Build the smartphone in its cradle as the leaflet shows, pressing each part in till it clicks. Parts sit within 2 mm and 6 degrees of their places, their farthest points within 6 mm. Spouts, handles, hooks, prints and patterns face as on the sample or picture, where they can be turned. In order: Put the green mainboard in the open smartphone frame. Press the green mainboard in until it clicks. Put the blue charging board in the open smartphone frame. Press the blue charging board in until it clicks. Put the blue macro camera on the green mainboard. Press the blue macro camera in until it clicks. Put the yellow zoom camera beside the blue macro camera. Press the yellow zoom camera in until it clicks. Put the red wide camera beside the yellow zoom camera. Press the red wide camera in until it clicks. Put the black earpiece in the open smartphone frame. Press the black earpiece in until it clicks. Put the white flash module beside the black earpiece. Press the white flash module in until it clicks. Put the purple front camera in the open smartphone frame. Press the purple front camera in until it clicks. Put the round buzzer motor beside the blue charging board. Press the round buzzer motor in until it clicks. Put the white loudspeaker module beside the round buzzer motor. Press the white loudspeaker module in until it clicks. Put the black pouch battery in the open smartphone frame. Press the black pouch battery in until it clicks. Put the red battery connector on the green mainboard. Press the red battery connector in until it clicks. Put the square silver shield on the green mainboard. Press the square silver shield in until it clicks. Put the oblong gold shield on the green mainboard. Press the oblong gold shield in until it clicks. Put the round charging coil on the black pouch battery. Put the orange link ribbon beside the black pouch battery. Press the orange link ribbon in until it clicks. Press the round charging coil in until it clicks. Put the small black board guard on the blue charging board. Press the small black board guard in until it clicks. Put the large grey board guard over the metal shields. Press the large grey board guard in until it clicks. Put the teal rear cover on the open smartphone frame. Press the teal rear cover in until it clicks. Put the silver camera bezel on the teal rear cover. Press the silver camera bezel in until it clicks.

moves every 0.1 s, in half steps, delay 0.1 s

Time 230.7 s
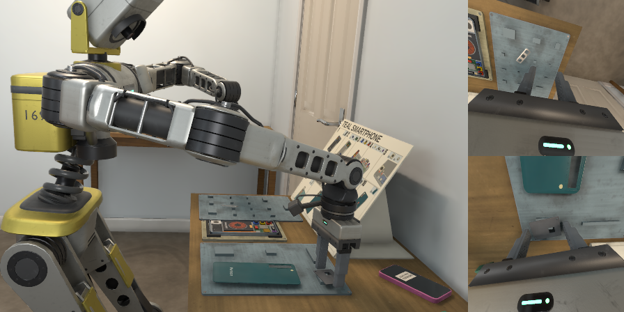C512 R555605446498600499473500596064e497529411 L498578563500600500490500600040e455512620

hold
hold
R500500500500500500497
R500500500500500500496
hold
R500500500500500500497
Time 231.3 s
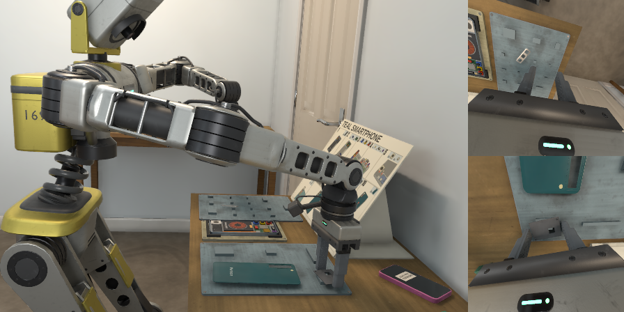C512 R555605447498600499473500596060e497529411 L498578563500600500490500600040e455512620

hold
R500500500500500500497
hold
hold
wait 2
R499490504
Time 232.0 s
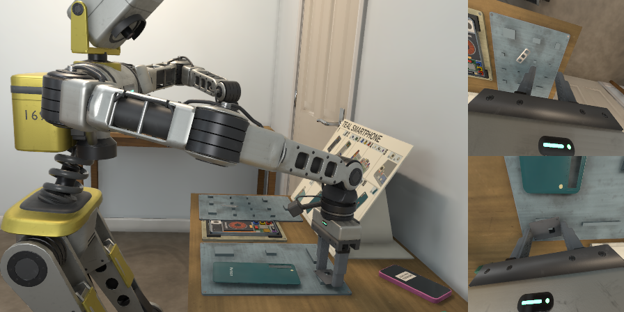C512 R555605447498600499473500596056e497529411 L498578563500600500490500600040e455512620

R494480512
R484474528500502500500
R474472547500504500500
R464474568500506500500
R455480582500508500500
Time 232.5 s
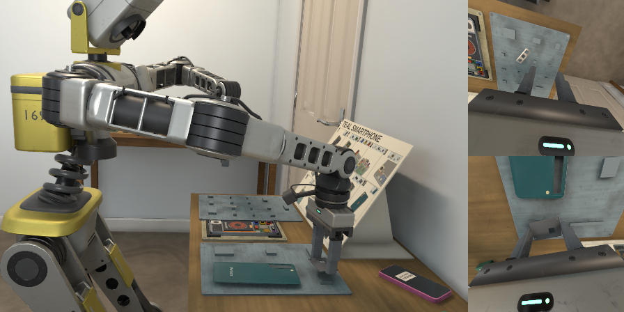C512 R552600453498600499474500597056e497526411 L498578563500600500490500600040e455512620

R452488587500508500500
R455492589500508500500
R453496589502508500500
R453498589502506500500
R452504587500506500500
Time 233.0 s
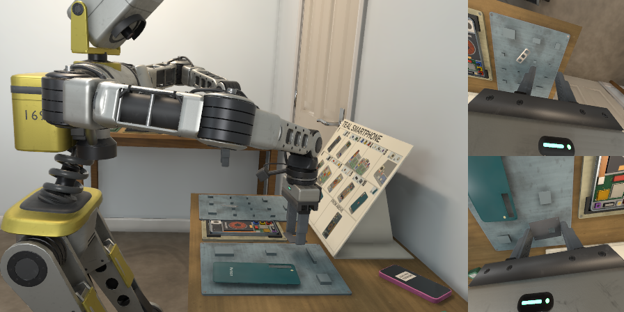C512 R540597476499600500482500598056e500524419 L498578563500600500490500600040e455512620

R452508585500508500500
R457510578502508500500e508502554
R462512568502508500500e508502552
R473516553500506500500 Le498498500
R482516537500504500500
